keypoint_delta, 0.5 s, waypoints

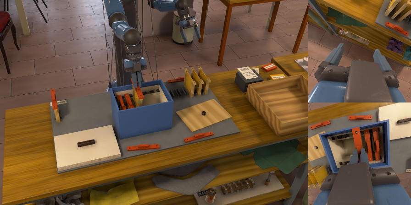R -60 941 1227, 10 95 -30, -95 0 -30, 11. L 264 1058 1870, 34 77 -54, -85 0 -53, 94. Base. Camera 1200, 1 65 76, 100 -2 0

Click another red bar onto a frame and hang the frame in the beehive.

R500573500490501497510501503 L500500500 B500500500
